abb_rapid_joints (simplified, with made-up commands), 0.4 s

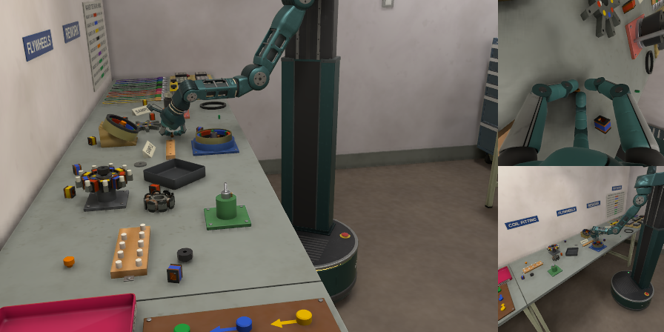R joints 43 26 65 -29 -62 152, 325 -442 806, -59 -44 -68, -79 49 37, 13, tips 0 -14 152, 14 8 152, -13 8 152. Torso joints 671. Base. Camera 1907 550 1321, -87 -36 -34, -38 93 -2
MoveAbsJ [43.3,26.4,65.4,-29.2,-62.3,151.9], v10, fine, tool0;
g_MoveTo 13.4;
Set_thumb [0.0,-13.8,152.0];
Set_index [13.5,7.8,152.3];
Set_middle [-13.5,7.8,152.3];
Set_torso [671.4];
Set_base [0.0,0.0,0.0];

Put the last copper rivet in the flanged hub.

g_MoveTo 1.3;
Set_thumb [0.0,-10.2,151.2];
Set_index [9.0,5.2,150.7];
Set_middle [-8.4,5.2,150.8];
